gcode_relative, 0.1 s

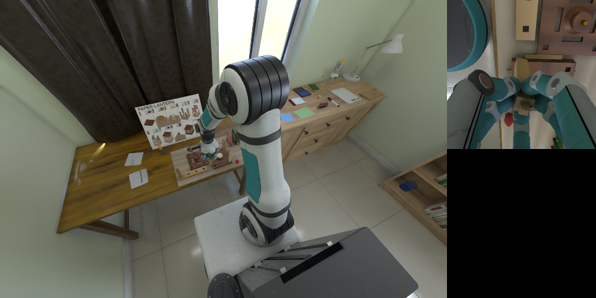R 488 53 908, 3 0 -100, 62 -78 2, 16, tips 0 -15 146, 13 -5 146, 10 13 147, -9 13 146, -13 -5 145. Base. Head -22 53. Camera 10 160 1621, 56 -22 -80, -37 -93 0

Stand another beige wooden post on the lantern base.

G91 G1 X-0.6 Y-7.5 Z-5.4 A0.1 B-0.2 C4.0 S0.8
M100 (middle) 0.1 -0.9 -1.4
